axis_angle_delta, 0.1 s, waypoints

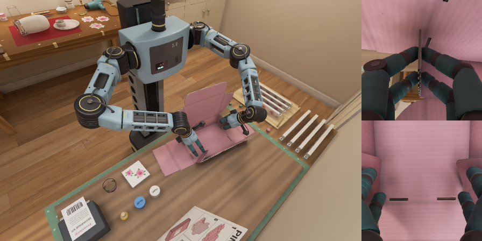R 458 -106 58, 8 39 -92, 98 -21 -1, 109, tips 19 -63 131, 19 62 131, -19 59 131, -19 -59 131. L 468 112 54, -55 2 -83, -2 -100 -1, 0, tips 18 4 130, 19 -8 131, -19 -8 130, -19 4 129. Base. Camera 741 -486 782, -45 45 -77, 65 76 6

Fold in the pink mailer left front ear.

right position: 0.2 0.4 0.0; rotation: -0.10 -0.20 -0.97 0.7; gripper: 11.2; thumb: 0.0 -0.3 -0.1; index: 0.0 0.4 -0.1; middle: 0.0 0.0 0.0; ring: 0.0 0.0 0.0
left position: -0.1 0.0 -0.5; rotation: 0.18 -0.97 0.13 1.3; thumb: 0.1 -2.6 -1.8; index: 0.0 4.0 -3.3; middle: 0.0 3.7 -2.6; ring: 0.0 -3.5 -3.1
base: 0.0 0.1 0.0
